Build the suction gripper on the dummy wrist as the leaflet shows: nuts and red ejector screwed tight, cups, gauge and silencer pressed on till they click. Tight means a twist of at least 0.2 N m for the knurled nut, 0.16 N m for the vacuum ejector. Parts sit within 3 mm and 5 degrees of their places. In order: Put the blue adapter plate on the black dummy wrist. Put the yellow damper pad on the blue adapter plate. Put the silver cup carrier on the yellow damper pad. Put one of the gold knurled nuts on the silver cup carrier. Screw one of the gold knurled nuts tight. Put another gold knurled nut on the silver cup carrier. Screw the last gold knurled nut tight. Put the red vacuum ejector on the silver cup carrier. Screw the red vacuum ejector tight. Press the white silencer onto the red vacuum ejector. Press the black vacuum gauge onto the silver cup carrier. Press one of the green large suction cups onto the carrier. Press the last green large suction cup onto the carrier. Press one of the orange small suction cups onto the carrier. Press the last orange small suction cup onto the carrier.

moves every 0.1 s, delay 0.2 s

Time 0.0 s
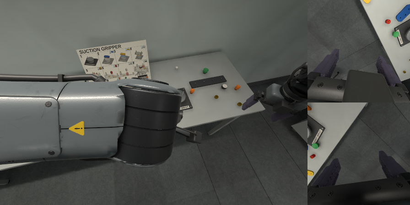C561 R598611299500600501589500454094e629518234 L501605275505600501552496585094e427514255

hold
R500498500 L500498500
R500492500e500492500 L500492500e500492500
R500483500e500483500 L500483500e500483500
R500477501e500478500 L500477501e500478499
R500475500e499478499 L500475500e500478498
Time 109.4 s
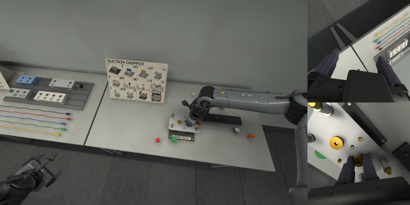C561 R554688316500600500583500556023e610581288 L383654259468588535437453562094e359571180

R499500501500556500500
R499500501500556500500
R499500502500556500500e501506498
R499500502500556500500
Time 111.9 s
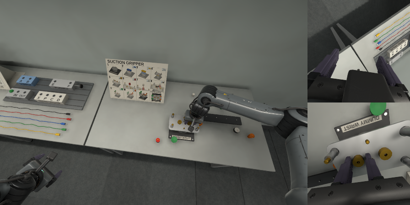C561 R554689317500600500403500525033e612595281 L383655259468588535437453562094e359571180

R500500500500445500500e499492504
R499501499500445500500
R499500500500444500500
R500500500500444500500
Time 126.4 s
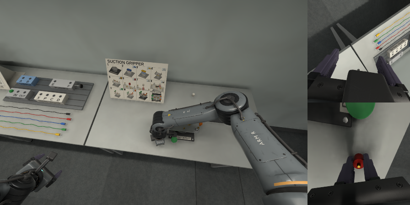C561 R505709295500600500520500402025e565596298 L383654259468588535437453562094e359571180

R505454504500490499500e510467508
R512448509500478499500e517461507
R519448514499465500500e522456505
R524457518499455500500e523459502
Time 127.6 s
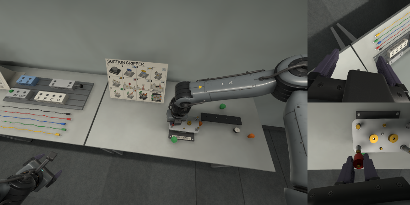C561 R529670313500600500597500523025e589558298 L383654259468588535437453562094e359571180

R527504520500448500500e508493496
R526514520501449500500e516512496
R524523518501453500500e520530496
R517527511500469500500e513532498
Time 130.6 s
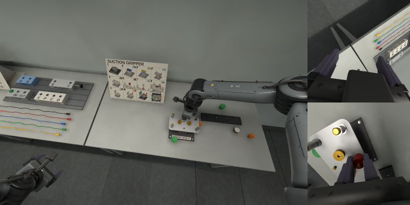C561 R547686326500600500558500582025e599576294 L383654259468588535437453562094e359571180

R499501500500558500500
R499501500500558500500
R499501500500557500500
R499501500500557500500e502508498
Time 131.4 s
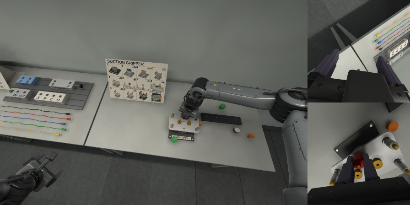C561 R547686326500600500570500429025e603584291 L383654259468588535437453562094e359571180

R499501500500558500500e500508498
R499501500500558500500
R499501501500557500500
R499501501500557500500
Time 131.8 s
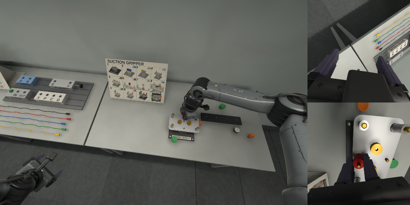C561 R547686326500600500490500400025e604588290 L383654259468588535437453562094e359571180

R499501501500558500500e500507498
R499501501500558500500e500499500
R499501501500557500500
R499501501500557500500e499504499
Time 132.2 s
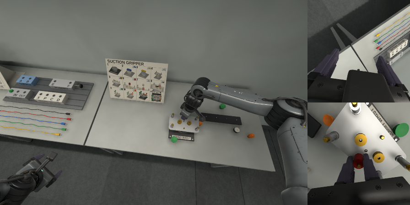C561 R547686326500600500424500435025e604591289 L383654259468588535437453562094e359571180

R499501501500554500510
R499501501500534500508
hold
hold
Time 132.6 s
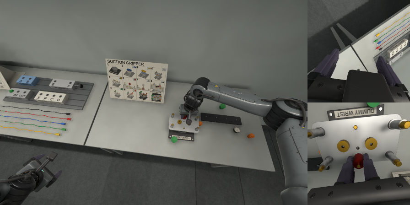C561 R547686326500600500402500520025e604593288 L383655259468588535437453562094e359571180

hold
hold
R500500500500500500500
hold
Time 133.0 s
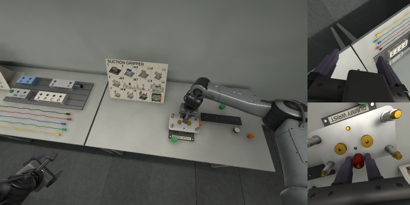C561 R547687326500600500403500524033e604593288 L383655259468588535437453562094e359571180

hold
R500500500500476500500
R500500500500453500500
R500500500500445500500e500491503
R500500500500444500500
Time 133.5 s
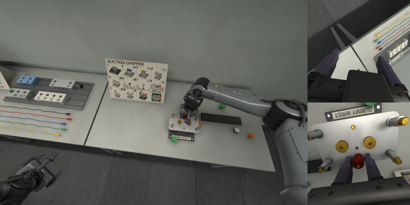C561 R547687326500600500400500500033e604593288 L383655259468588535437453562094e359571180

R500499500500445500500
R500500500500445500500e498490504
R500500500500444500500
R500500500500444500500
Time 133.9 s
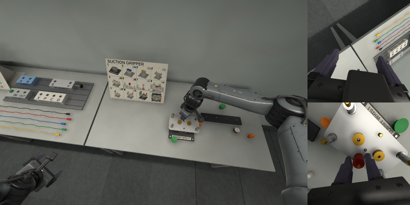C561 R547686326500600500441500419033e603588290 L383654259468588535437453562094e359571180

R499500500500444500500
R500500500500444500500e497489504
R500500500500445500500
R500499500500445500500
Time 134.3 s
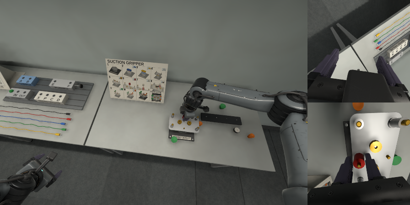C561 R547686326500600500512500401033e603585291 L383654259468588535437453562094e359571180

R500500500500445500500
R500500500500444500500e497489503
R500500500500444500500
R500499500500445500500
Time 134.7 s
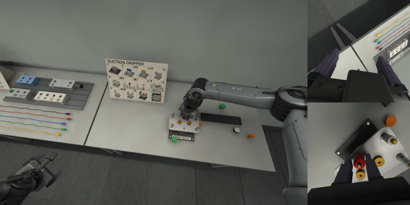C561 R547686326500600500588500452033e601580293 L383654259468588535437453562094e359571180

R500500500500445500500e494488504
R500500500500444500500
R500500500500444500500
R500500499500444500500
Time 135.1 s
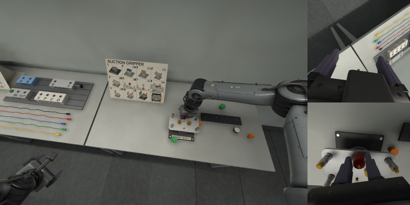C561 R547687327500600500594500534033e598575294 L383655259468588535437453562094e359571180

R500500500500445500500e498495501
R500500501500445500500e501499499
R501500500500445500500e502501499
R500500500500444500500
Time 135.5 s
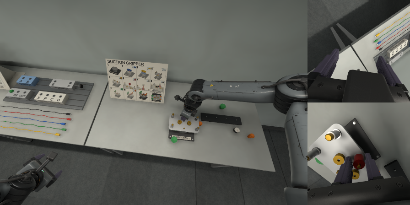C561 R547687326500600500547500588033e597573295 L383655259468588535437453562094e359571180

R500500500500444500500e500500500
R500499500500448500467
R501500500500468500500
R500500500500489500500
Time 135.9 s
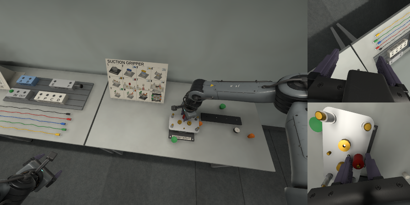C561 R547686326500600500466500594033e597572295 L383654259468588535437453562094e359572180

hold
hold
hold
hold
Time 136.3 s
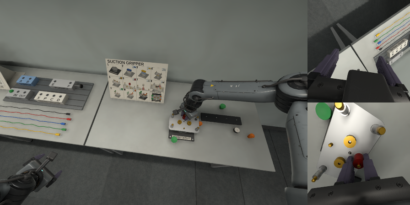C561 R547686326500600500449500586025e597572295 L383654259468588535437453562094e359571180

hold
R499500500500523500500
R499500500500547500500
R499500500500555500500
R499500500500556500500
R499500500500557501500
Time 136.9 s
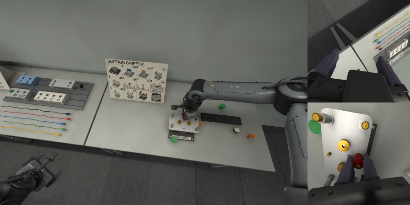C561 R547686326501600500501500600025e599575294 L383654259468588535437453562094e359571180

R499500500500556501500e503509498
R499500500500556500500
R499500500500556500500
R499500500500555500500
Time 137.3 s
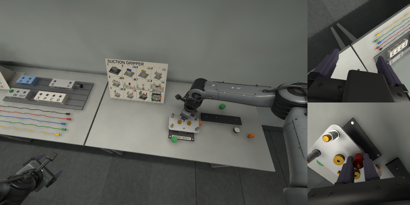C561 R547686326500600500569500572025e600579293 L383654259468588535437453562094e359571180

R499500501500555500500
R499500501500556500500
R499500501500556500500e502508497
R499500501500556500500
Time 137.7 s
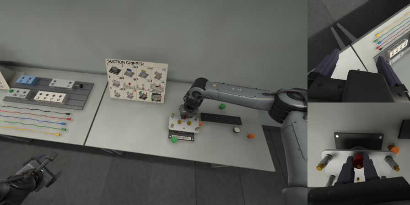C561 R547686326500600500600500496025e602583292 L383654259468588535437453562094e359571180

R499500501500556500500
R499500501500556500500
R499500501500556500500e501507498
R499500501500556500500
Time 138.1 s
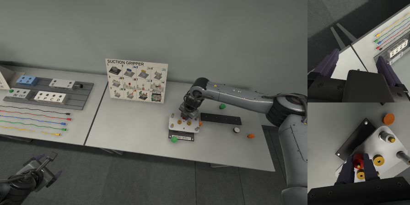C561 R547687326500600500563500423025e603588290 L383655259468588535437453562094e359571181

R499500501500555500500
R499500501500555500500
R499500501500556500500e499501500
R499500501500556500500e499497501
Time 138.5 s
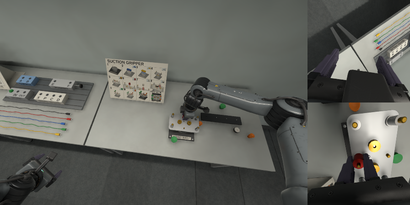C561 R547686326500600500474500403025e604592288 L383654259468588535437453562094e359571180

R499500501500556500500e500500500
R499500501500556500500e499499501
R500500500500556500500
R500500500500556500500
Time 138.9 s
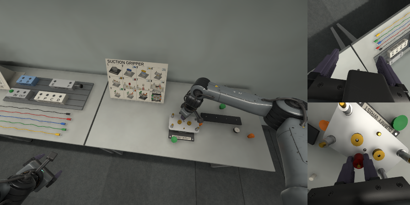C561 R547687326500600500410500456025e604591289 L383655259468588535437453562094e359571180

R500500500500552500510e500506498
R499500500500532500508
hold
hold
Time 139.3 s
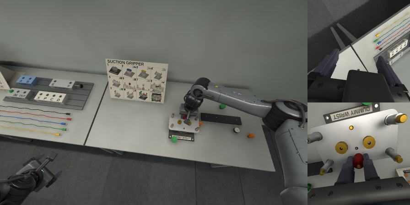C561 R547687326500600500403500524025e604594288 L383655259468588535437453562094e359571180

R500500500500500500500
hold
hold
hold
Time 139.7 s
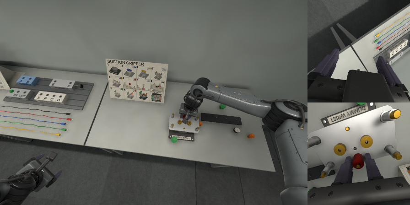C561 R547687326500600500403500526033e604594288 L383655259468588535437453562094e359571180

R500500500500476500500
R500500500500453500500
R500500501500445500500
R500500500500445500500e499490504
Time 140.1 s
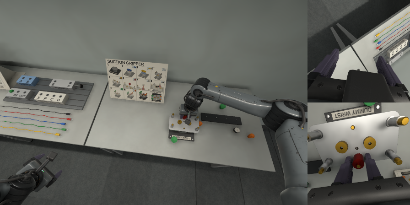C561 R547687326500600500400500491033e604593288 L383655259468588535437453562094e359571180

R500500500500445500500
R500500500500444500500
R500500500500444500500
R500500500500444500500e498488504
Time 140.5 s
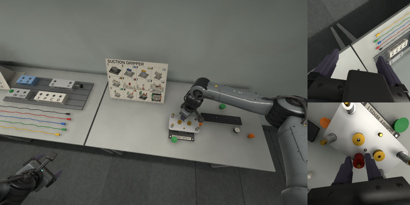C561 R547687327499600500441500419033e604589289 L383654259468588535437453562094e359571180

R500499500500445500500
R500500500500445500500
R500500500500444500500
R500500500500445500500
